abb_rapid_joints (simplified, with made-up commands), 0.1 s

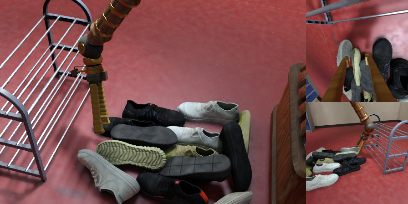R joints 94 93 55 31 53 -34, 90 -951 134, 43 24 -87, -89 -6 -45, 72. Camera 1014 -566 1277, -69 -13 -71, -23 97 4
MoveAbsJ [93.8,92.9,55.2,31.1,53.2,-34.0], v10, fine, tool0;
g_MoveTo 71.7;

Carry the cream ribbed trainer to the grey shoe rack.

MoveAbsJ [93.3,93.8,53.7,33.4,53.5,-32.8], v200, fine, tool0;
